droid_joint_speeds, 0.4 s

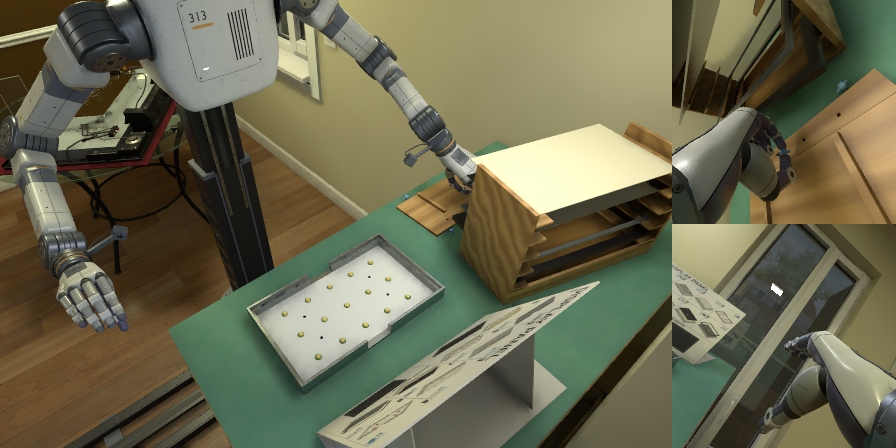R joints -42 34 20 111 10 19 28, 418 -420 172, 82 7 -57, 57 5 82, 96, tips 15 -12 123, 21 106 124, 4 106 125, -13 107 122, -28 104 102. L joints -4 49 -17 103 8 -57 35, 481 436 41, 1 31 -95, -99 -10 -5, 1, tips 18 -34 106, 18 -57 108, 6 -43 68, -10 -41 61, -21 -40 55. Torso joints 880. Base. Camera 993 -363 763, -60 43 -68, 62 79 -5

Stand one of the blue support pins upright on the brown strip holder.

[0.00, 0.00, 0.00, 0.00, 0.00, 0.00, 0.00, 0.00, 0.000, 0.000, 0.000, 0.000, 0.000, 0.000, 0.000, 0.000, 0.000, 0.000, 0.000, 0.000, 0.000, 0.000, 0.000, 0.28, -0.30, -0.44, -0.18, -0.98, -0.46, -0.19, 1.00, 0.000, 0.000, 0.000, 0.000, 0.000, 0.000, 0.000, 0.000, 0.000, 0.000, 0.000, 0.000, 0.000, 0.000, 0.000, 0.000, 0.000, 0.000, 0.000]
